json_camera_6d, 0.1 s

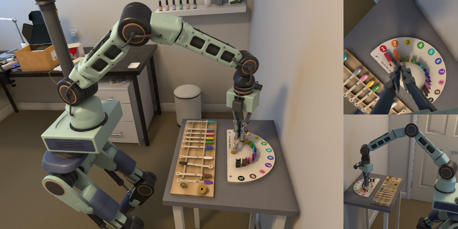R 256 74 936, 10 84 54, 81 25 -54, 7. Base. Camera 648, -10 -84 -54
{"arm": {"position": [0.256, 0.074, 0.936], "rotation": [0.585, -0.484, 0.650, 0.805, 0.253, -0.537], "gripper": 0.007}, "base": [0.000, 0.000, 0.000]}

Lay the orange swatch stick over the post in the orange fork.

{"arm": {"position": [0.256, 0.074, 0.935], "rotation": [0.620, -0.473, 0.626, 0.779, 0.273, -0.564], "gripper": 0.000}, "base": [0.000, 0.000, 0.000]}
